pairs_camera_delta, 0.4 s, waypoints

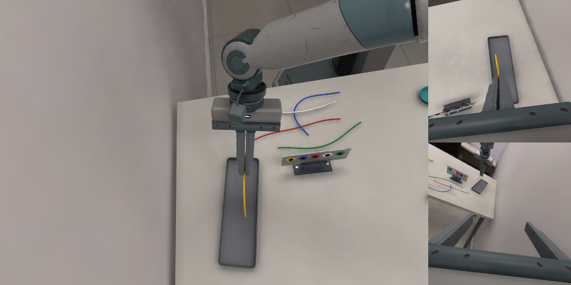R -88 -559 799, -9 100 -3, -98 -9 -16, 128. L 69 57 627, 5 79 61, -99 -4 13, 3. Camera 728, -18 -45 -87

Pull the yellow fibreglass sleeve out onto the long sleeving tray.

R: position x=+0 y=-1 z=+1 rotation rx=-0.1 ry=+0.0 rz=+0.0 | L: position x=-23 y=+87 z=-27 rotation rx=+2.6 ry=-1.3 rz=+1.7 grip=-3
